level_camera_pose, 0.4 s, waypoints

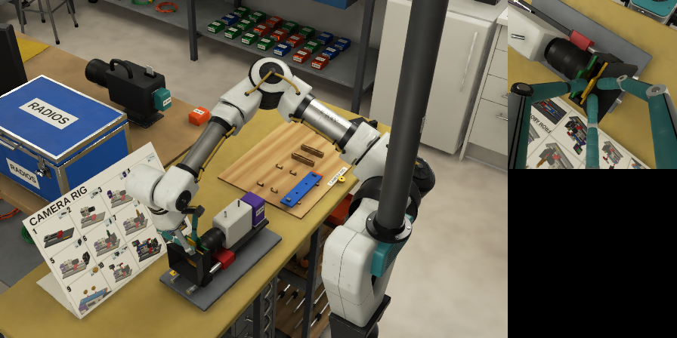R -156 1132 1065, 23 93 28, -58 36 -72, 15, tips 0 -14 199, 12 7 200, -12 7 200. Base. Camera 1300, 0 64 77, 100 -1 0
R461783516523593528442536428015t500500500i500500500m500500500 B500500500

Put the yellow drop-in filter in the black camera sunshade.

R461779516523593528442537428015t500499500
